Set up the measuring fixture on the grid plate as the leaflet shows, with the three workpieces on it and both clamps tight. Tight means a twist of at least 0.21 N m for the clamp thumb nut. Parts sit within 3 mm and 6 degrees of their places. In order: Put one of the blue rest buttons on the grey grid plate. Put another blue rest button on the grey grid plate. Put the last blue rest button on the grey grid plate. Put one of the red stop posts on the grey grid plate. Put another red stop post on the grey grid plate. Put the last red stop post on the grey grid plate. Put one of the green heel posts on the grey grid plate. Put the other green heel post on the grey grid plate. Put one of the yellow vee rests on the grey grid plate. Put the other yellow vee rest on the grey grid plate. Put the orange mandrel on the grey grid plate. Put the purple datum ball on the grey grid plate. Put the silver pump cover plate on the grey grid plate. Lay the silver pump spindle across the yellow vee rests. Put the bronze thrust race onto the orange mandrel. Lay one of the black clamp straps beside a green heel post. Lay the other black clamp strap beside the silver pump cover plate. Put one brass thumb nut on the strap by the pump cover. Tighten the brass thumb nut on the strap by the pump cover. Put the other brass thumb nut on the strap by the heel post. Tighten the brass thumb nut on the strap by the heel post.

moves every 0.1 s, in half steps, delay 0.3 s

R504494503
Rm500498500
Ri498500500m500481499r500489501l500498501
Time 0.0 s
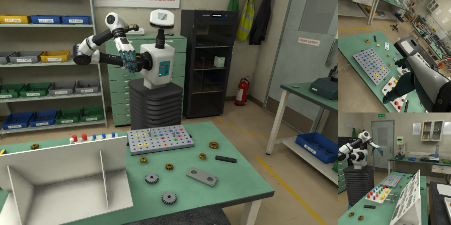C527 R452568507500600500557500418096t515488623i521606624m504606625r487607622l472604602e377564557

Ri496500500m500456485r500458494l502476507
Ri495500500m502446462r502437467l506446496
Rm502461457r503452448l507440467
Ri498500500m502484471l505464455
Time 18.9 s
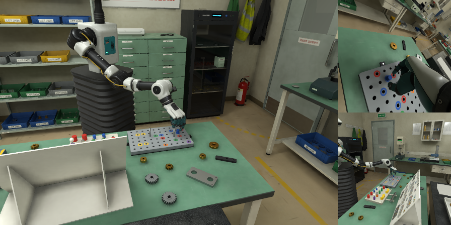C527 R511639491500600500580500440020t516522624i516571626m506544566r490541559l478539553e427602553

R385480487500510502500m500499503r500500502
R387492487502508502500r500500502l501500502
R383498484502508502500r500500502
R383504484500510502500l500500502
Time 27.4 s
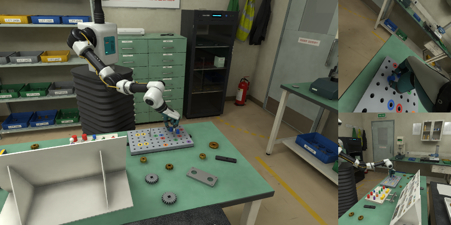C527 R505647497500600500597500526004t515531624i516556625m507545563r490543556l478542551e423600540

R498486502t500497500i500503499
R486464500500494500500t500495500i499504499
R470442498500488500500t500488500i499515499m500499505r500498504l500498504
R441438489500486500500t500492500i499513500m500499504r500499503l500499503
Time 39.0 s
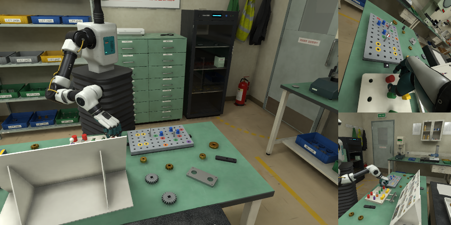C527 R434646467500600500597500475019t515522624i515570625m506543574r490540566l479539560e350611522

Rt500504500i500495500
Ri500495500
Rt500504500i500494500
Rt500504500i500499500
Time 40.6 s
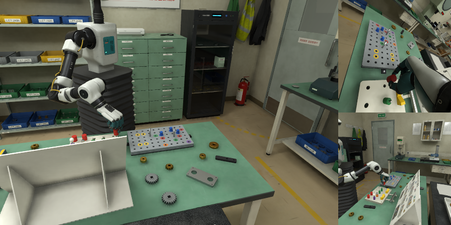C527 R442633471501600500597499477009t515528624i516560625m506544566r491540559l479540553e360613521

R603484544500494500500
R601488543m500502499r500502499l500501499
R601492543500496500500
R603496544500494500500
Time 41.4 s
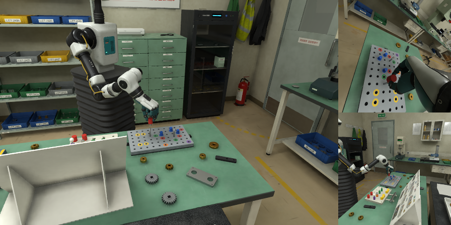C527 R483628487499600501599501484010t515528624i516560625m507545562r490542556l478542551e409611540

R599518543498496498500
R593526540500496498500
R582534535500496498500
R565536528498494498500
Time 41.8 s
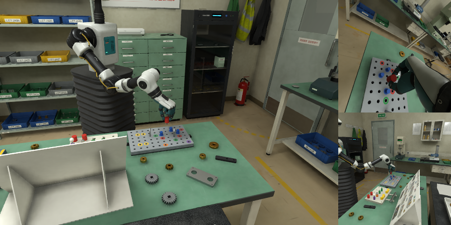C527 R507632496499600500599501488010t515528624i516560625m507545562r490542556l478542551e423603547

R540538518
R519528511498498498500
R503514505
R500500502
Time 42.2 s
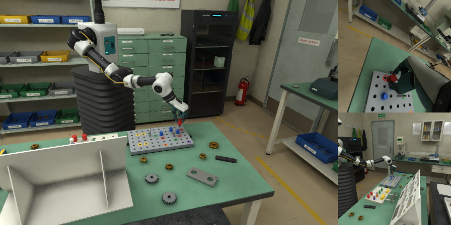C527 R518639501499600500600501491010t515528624i516560625m507545562r490542556l478542551e431595548

R498498500500500500500
hold
R500496502
hold
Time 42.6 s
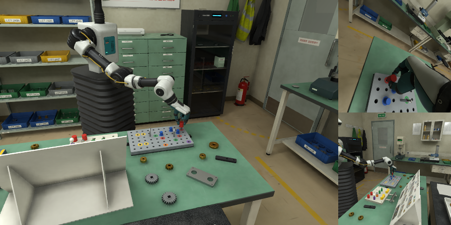C527 R519641501500600500600500491010t515528624i516560625m507545562r490542556l478542551e431594548

hold
hold
R499496504
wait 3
R500498502
R500500502
R502504500
R500506500
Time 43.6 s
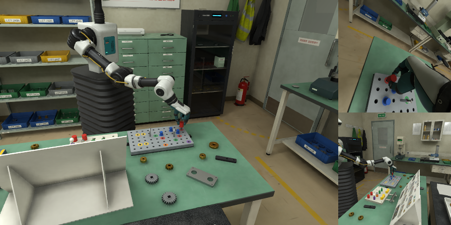C527 R519641501500600500600500491010t515528624i516560625m507545562r490542556l478542551e431594548

R500506502
R499506504
R499506504
R500506502
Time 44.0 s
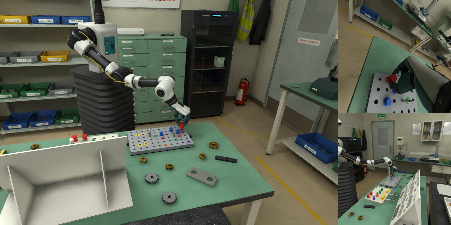C527 R519643500500600500600500491010t515528624i516560625m507545562r490542556l478542551e431594547

R500506502
R500504502
R499502504t503518495r500501499
hold
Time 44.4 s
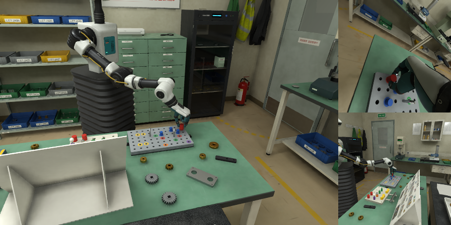C527 R519645501500600500600500491010t515528624i516560625m507545562r490542556l478542551e431594547

hold
Rt502513496i502487496
R500496502t501505499i501496499
R500494502t500499500i500501500
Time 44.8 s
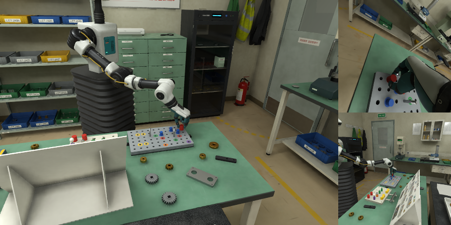C527 R519646501500600500600500491010t515528624i516560625m507545562r490543556l478542551e431594547

R498486502500498500500t500497500i500503500
R488462500500488500500t500495500i499505500
R474436496500478500500t500488500i499514500m500498504r500498504l500498504
R445424490500472500500t500493500i499511500m500497505r500499503l500499503
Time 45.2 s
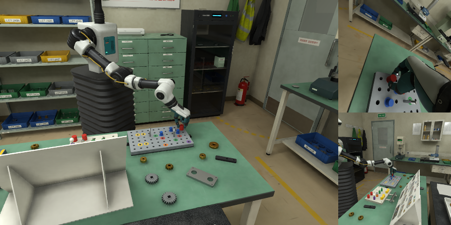C527 R519646501500600500600500491012t515527624i516562626m507546563r490543555l478542551e431594547

R418430484500470500500t500497500m500500506r500498506l501498505
R396448478500470500500m500500506l500500503
R390462477500470500500m500500506l500500503
R384476477502472502500r500500502l500500502
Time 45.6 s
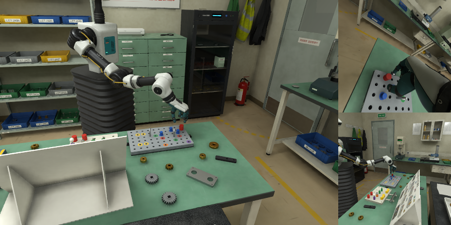C527 R512634499500600500600500506026t515518624i515575626m507543567r490542559l478541554e426598544

R382482476502472502500r500500502
R382490476502470502500m500500501r500500502l500500501
R381494474502470502500r500500502l500500501
R383498474502470502500r500500502
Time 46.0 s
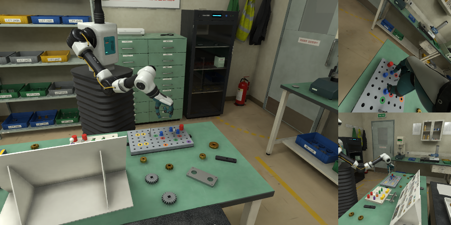C527 R490627494500600499597500526026t515518624i515575626m507543573r490540563l478540558e412607536

R380502476502470500500l501499501
R380504476502470500500
R382506476502472502500
R383508474502472502500
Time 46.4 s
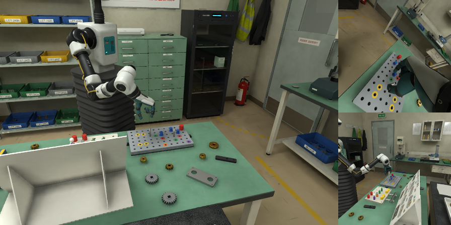C527 R466627489500600499589500546026t515518624i515575626m507543574r490540566l478540559e392611524

R384510475502470500500
R383512474500470500500
R382514476500472500500
R382516476502472500500
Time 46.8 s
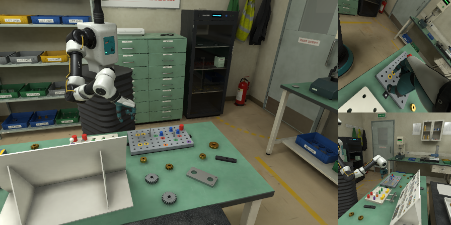C527 R442629483500600500578500562026t515518624i515575626m507543574r490540566l479539559e367606514

R386516477502472500500
R390518477502472500500
R398518479500470502500
R414518481500470502500
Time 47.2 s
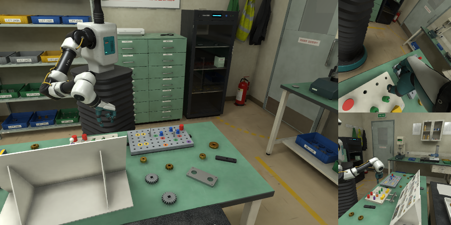C527 R419632478500600500564500577026t515518624i515575626m507543574r490540566l479539559e344594507

R439516489500474500500
R466516495500484500500
R488514500
R500510502500498502500
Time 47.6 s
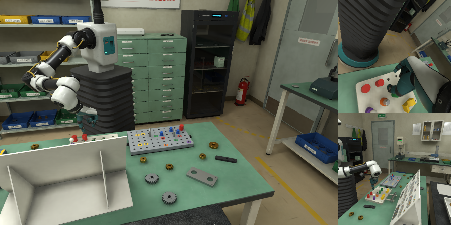C527 R398637474500600500545500589026t515518624i515575626m507543574r490540566l479539559e334585506

R502504502
hold
R500498502
hold
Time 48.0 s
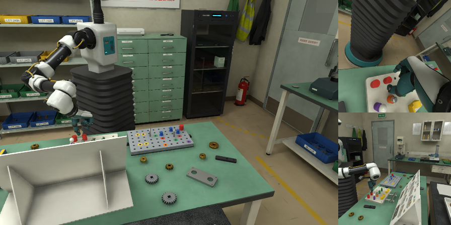C527 R397640473500600500542500591026t515518624i515575626m507543574r490540566l479539559e335587506

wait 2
R500518502t500505500i500494500
R500536502
R500534502t500505500i500493500
R500518502t500504500i500493500
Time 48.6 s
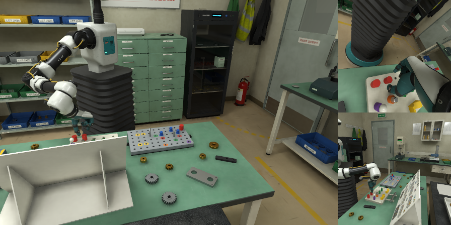C527 R396640473500600500542500591026t515518624i515575626m507543574r490540566l479539559e336588507

R500506502t499504500i500493500
Rt500504500i501493500
Rt500505500i501493500
R502496502t500505500
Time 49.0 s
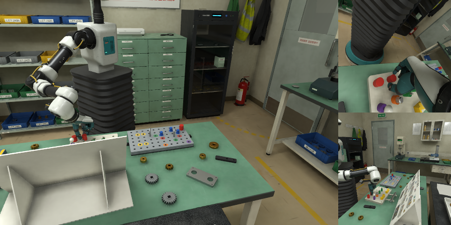C527 R396647473500600500542500591014t515525625i515565626m507543574r490540566l479539559e337592508

Rt500504499i500494498
Rt501511497i502488496m500500498r500500497l500500498
Rt501517495i503482493m500500497
Rt501518494m500500497r500500497l501500497
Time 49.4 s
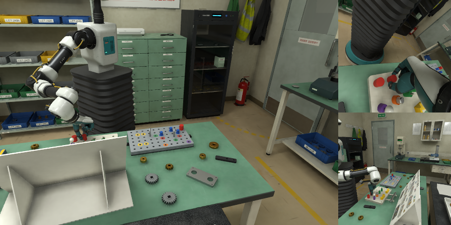C527 R396647473500600500542500591010t515527625i515561626m507543574r490540566l479539559e338592508

Rt502519494i503481493m500500497r500500497
Rm500500497l501501498
R500498500m500500497r500500497l500500498
Rm500500497l500500498
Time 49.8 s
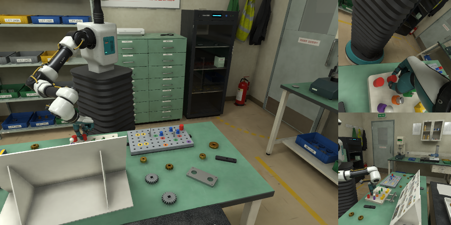C527 R396647473500600500542500591009t515528624i516560626m507543571r491540562l479539556e338592508

Rm500500497r500500497l500500498
hold
Rm500500497r499501498l500501498
R502488502
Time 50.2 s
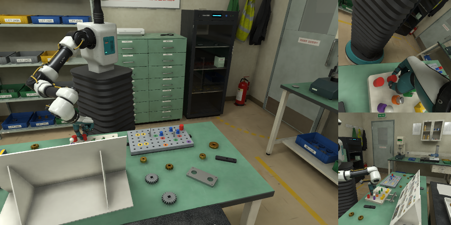C527 R396647473500600500542500591009t515528624i516560626m507544567r491540560l479539554e338592508

R502470502
R514456502500508500500t501518495m500501498r500501499l500501499
R536448505500522500500
R565448510500534500500
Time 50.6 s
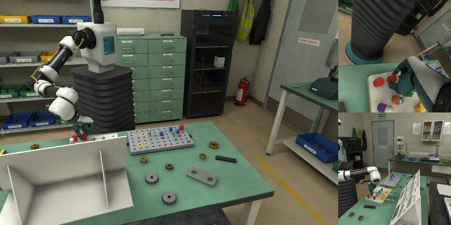C527 R397646473500600500542500591009t515528624i516560626m507544564r490541557l479540552e337591508

R589452511500536500500r500502499
R605458514500536498500
R611462515500536498500
R611466515500538500500
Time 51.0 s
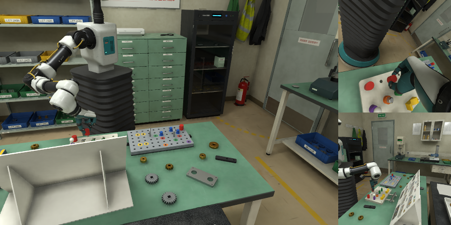C527 R408635474499600500559500581009t515528624i516560626m507545562r490542556l478541551e339590506

R611470515500538500500
R611472513498538500500
R611474513498536500500
R611476515498536500500
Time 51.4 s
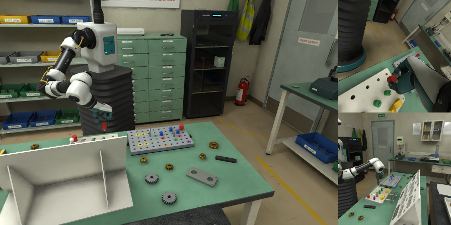C527 R428629476500600501576500565009t515528624i516560626m507545562r490543556l478541551e357601509

R613478515498536500500
R611482515498536500500
R611484515498536500500
R611488515498538500500
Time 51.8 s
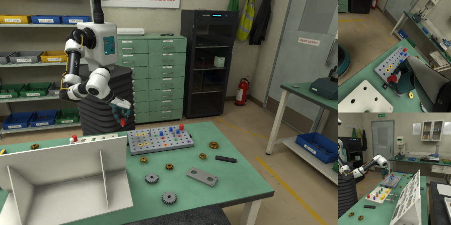C527 R451625478500600501590500544009t515528624i516560626m507545562r490543556l478541551e381607516

R611490515498538500500
R611494513498536500500
R613498513498536500500
R613506513498538500500
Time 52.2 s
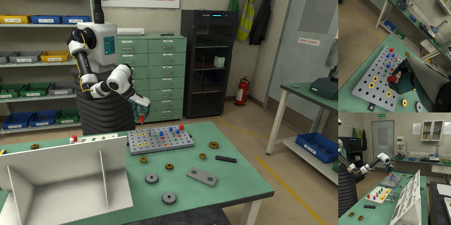C527 R474622481500600501598500519009t515528624i516560626m507545562r490543556l478541551e404606527

R609516514496538499500
R603528513496536499500
R591542512496536499500
R571552509498536500500t503519494
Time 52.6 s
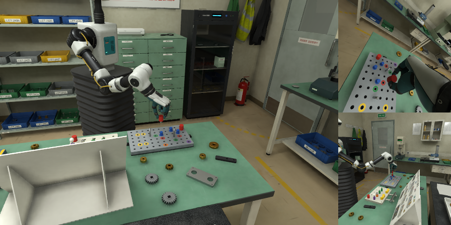C527 R497623483500600502600501492009t515528624i516560626m507545562r490543556l478541551e422598536

R542556506498538500500
R516556502498530500500
R502552500
R496540499498504500500
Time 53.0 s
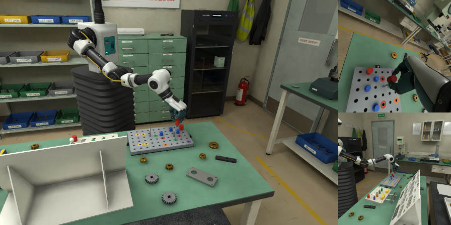C527 R516633485499600501593501464009t515528624i516560626m507545562r490543556l478541551e431590541

R498520502
R498504502
hold
hold
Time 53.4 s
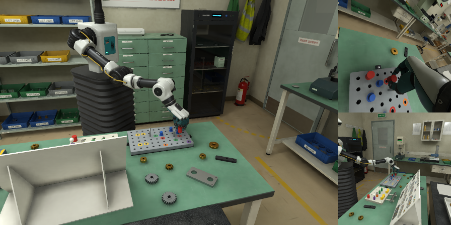C527 R516641484499600501591501458009t516528624i516560626m507545562r490543556l478541551e431591542

hold
hold
hold
R497498504
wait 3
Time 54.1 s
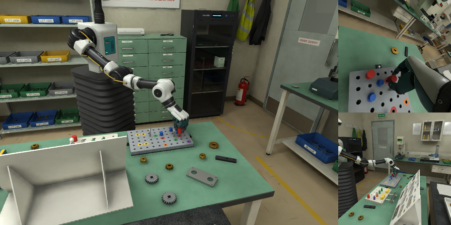C527 R516641484499600500591501458009t516528624i516560626m507545562r490543556l478541551e431591542

R500498502498500500500
R500500502494500497500
R497504504494500497500
R497506504
R500504502498500500500t501518495
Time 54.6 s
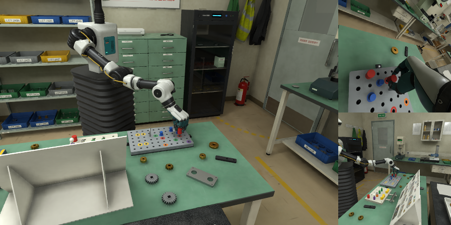C527 R516642484500600499591500458009t516528624i516560626m507545562r490543556l478541551e431592542

R500506502
R500506502
R499504504
R500504502
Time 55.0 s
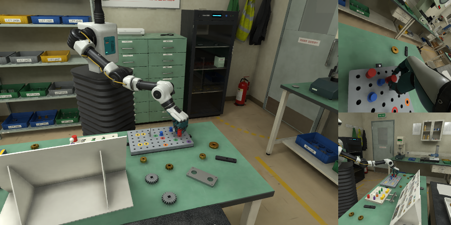C527 R516644484500600497591498458009t515528624i516560626m507545562r490543556l478541551e430593543

R500506502
R500504502
hold
hold
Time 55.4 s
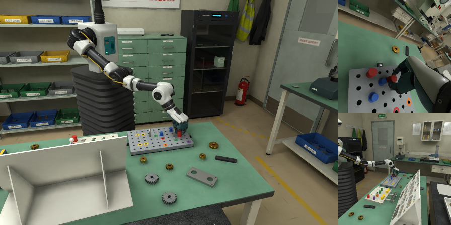C527 R516646484500600497591498458009t515528624i516560626m507545562r490543556l478541551e430592543

R498498502t501510498i502491497
R498496502t500499500i500499500
R498494502t500498500i499502500
R500490502t500496500i499504500
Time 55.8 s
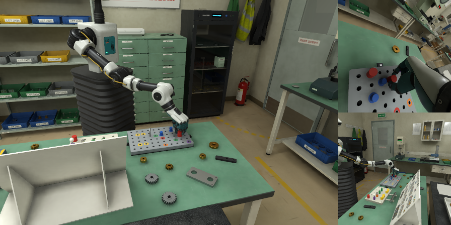C527 R516646484501600497591498458010t515528624i516560626m507545562r490543556l478541551e430592543

R499474504t500491499i500513499m500500502r500499502l500499501
R499456504t500490499i500514499m500499507r500497503l501497503
R499446504t500496500i500509500m500499506r500499505l500498505
R493450503500498500500m499500506r500499503
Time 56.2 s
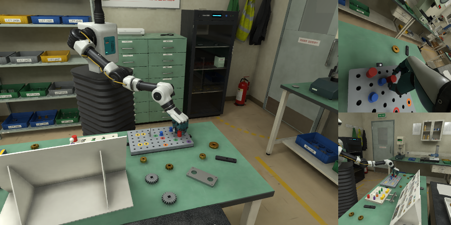C527 R516644484500600497591498458018t515522624i515566626m507545563r490543556l478541551e430593543

R466462499500484500500m499500505r500500502l500500502
R432478494500470500500m500500505r500500502l501500502
R402490489502460500500m500500503r500500502
R390492490502458502500r500500502l501500502
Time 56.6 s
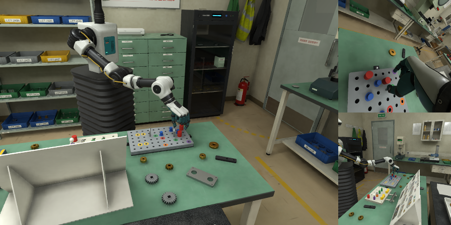C527 R514635484501600497592498462026t515518624i515575626m506544571r490541561l478539556e429595543

R382494488502458502500r500500502l500500502
R384494489502458500500r500500502
R382496488502458500500r500500502
R384498489502458502500
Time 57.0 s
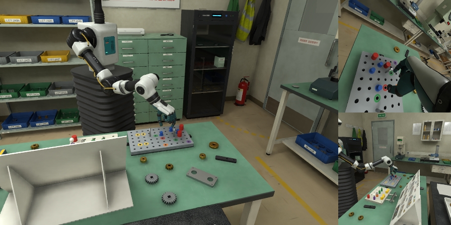C527 R493634482501600497599498489026t515518624i515575626m506544574r490541564l479539558e414606538

R382498488502458502500r500499501
R384496489502458500500
R380498488502458500500
R382498488502458502500
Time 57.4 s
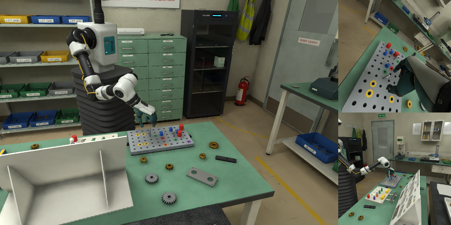C527 R470634479502600498598499518026t515518624i515575626m506544574r490541566l479539559e394612527

R383500486502458502500
R383500486502458502500
R384500489502460500500
R384498489502460500500
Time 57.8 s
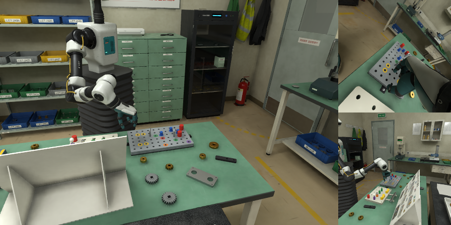C527 R446634477501600498589500546026t515518624i515575626m506544574r490540566l479539559e371609516

R382500488502458502500
R382500488502458502500
R382502488502458502500
R383502486502460500500
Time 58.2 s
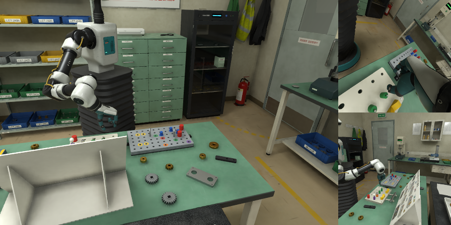C527 R420635474501600499569500572026t515518624i515575626m506544574r490540566l479539559e349598509

R389504487502460500500
R395506488502460502500
R414508493500458502500
R436510494500462502500
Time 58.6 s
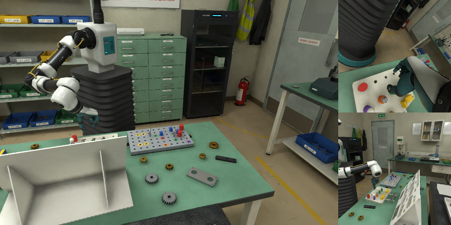C527 R399636472501600500549500587026t515518624i515575626m506544574r490540566l479539559e335584505

R466512499500474502500
R488514500
R500508502
R502504502
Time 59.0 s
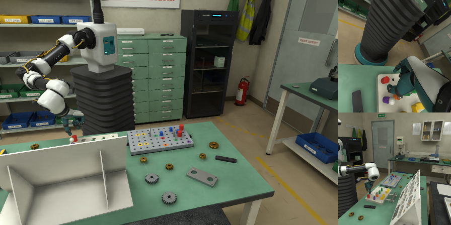C527 R385639470500600500525500597026t515518624i515575626m506544574r490540566l479539559e331581505

hold
hold
hold
hold
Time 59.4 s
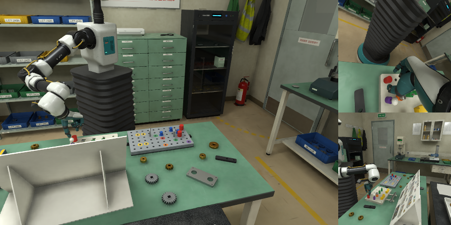C527 R385640470500600500525500597026t515518624i515575626m506544574r490540566l479539559e332583505

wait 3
R501518504t500505500i500494500
R501536504
R501534504t500505500i500493500
R500518502t500504500i500493500
R500506502t500504500i500493500
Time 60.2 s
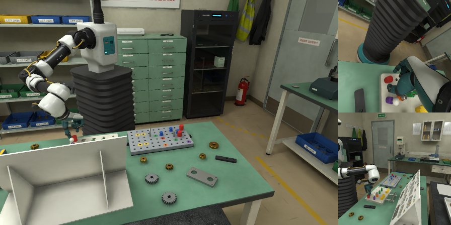C527 R385644470500600500526500597021t516522624i515571626m506544574r490540566l479539559e334586506

Rt499504500i500493500
Rt499504500i500493500
R502496502t499505500
Rt501505499i501494498
